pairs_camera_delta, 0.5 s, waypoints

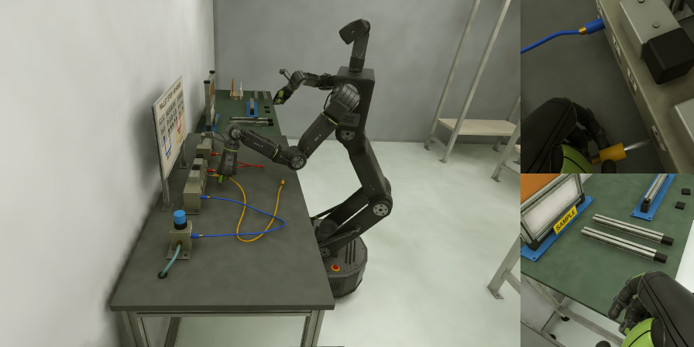R 81 -411 1800, -54 83 10, -23 -25 94, 14, tips 17 27 106, 18 67 108, 7 43 74, -10 40 66, -22 39 60. L -182 19 1305, -37 54 76, -8 -83 55, 3, tips 18 -34 106, 19 -58 108, 6 -46 62, -10 -43 56, -22 -41 51. Base. Camera 1540, 4 -87 -49

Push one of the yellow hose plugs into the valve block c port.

R: position x=+1 y=+0 z=+0 rotation rx=+0.1 ry=+0.0 rz=+0.0 grip=+1 thumb thumb_x=+0 thumb_y=+0 thumb_z=+0 index index_x=+0 index_y=+0 index_z=+0 middle middle_x=+0 middle_y=+0 middle_z=+0 ring ring_x=+0 ring_y=+0 ring_z=-1 little little_x=+0 little_y=+0 little_z=+0 | L: position x=-9 y=+0 z=-2 rotation rx=+0.2 ry=-0.2 rz=-0.5 grip=-3 thumb thumb_x=+2 thumb_y=-10 thumb_z=-4 index index_x=+1 index_y=+10 index_z=-5 middle middle_x=+0 middle_y=+0 middle_z=+0 ring ring_x=+0 ring_y=+1 ring_z=+0 little little_x=+1 little_y=+0 little_z=+1 | base forward=+0 left=+0 turn_left=+0.0
